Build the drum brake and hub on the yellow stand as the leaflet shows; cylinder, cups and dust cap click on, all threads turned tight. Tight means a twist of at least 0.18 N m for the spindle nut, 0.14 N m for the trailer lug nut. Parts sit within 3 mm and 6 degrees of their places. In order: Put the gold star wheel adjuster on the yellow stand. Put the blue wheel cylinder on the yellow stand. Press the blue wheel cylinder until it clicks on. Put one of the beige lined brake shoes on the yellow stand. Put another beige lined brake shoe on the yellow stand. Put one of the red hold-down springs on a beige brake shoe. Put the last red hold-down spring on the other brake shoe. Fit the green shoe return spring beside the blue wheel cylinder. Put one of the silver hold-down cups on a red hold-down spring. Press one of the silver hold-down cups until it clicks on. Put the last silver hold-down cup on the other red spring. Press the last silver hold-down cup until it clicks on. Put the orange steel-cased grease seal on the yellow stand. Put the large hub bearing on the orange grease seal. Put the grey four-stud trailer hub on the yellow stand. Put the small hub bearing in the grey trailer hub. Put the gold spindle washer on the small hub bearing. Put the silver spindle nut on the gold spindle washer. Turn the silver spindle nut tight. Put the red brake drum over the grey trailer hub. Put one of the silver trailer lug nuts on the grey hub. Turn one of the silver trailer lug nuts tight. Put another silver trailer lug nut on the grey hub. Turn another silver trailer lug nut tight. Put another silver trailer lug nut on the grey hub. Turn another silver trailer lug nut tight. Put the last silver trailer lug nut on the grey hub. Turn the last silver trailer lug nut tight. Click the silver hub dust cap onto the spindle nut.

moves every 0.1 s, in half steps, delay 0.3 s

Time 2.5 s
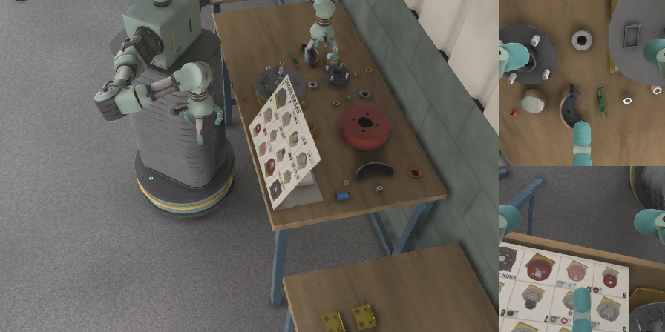C553 R454812526501600500499500600091t500442647i544525647m456525647e386773519 L570828640500600501415500447090t500558647i544475647m456475647e531772699

R456496472t500508500i490495500m510495500 L512564464498544500500t500492500i489506500m511506500
R479496489499490502500t500511500i495497500m505497500 L512566466500544498500t500489500i495503500m505503500
Rt500512500i497498500m504498500 L512566464500544498500t500488500i495503500m505503500
Rt500512500 L512564464500542498500t500487500
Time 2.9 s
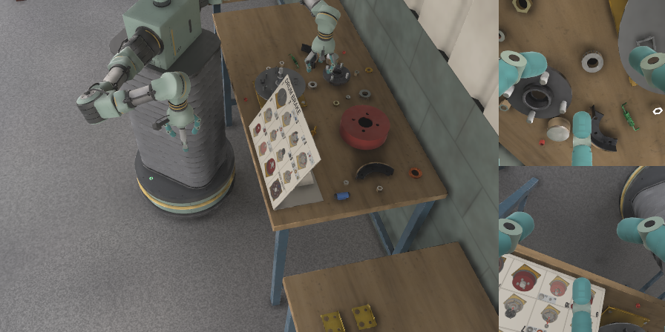C553 R442813517501600500481500598069t500451647i533519647m466519647e376776520 L572838634500600500406500467068t500549647i533481647m466481647e532777694

Rt500509497i486492495m514492495 L510560467500540500500t500495499i492505498m508505498
Rt500503500i499500500m501500500 L507554471500536500500t500484494i478513490m522513490
Rm497502501 L503536481500526500500t500497500i501499500m499499500
hold
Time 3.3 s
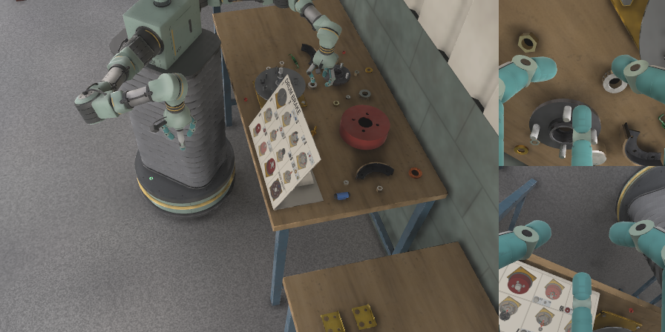C553 R441813516500600500479500598046t500466646i526515646m474515646e374777520 L575851627500600500400500495046t500534647i526485647m474485647e532786683

hold
Rt500501500
Ri501500500 Lt500501500
hold
